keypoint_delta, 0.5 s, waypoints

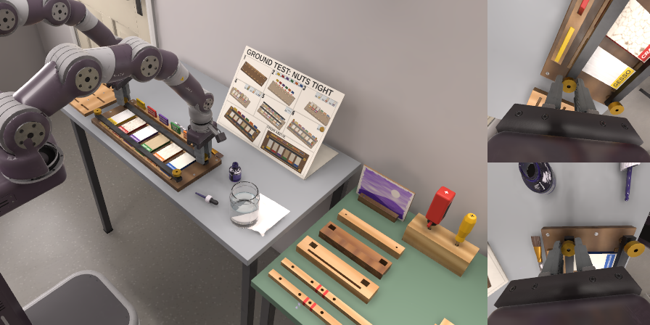R -110 956 1068, 1 100 0, -57 1 -82, 25. L -431 954 1381, 0 100 0, -43 0 -90, 25. Base. Camera 1828, 1 68 74, 100 -2 0

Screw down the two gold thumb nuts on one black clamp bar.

R500500500494499463506499537 L500500501500500537501500462 B500500500
